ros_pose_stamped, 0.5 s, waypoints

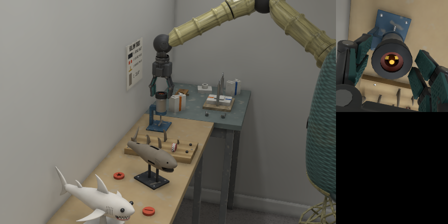R 872 -230 172, 1 -1 -100, -99 -12 -1, 68. Camera 117 1463 808, 36 -86 -37, -92 -40 3
pose: {position: {x: 0.8725, y: -0.2299, z: 0.1716}, orientation: {x: 0.749, y: -0.663, z: 0.005, w: 0.001}}
gripper: {position: 0.0680}

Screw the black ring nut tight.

pose: {position: {x: 0.8717, y: -0.2296, z: 0.1714}, orientation: {x: 0.984, y: -0.177, z: 0.005, w: 0.001}}
gripper: {position: 0.0685}
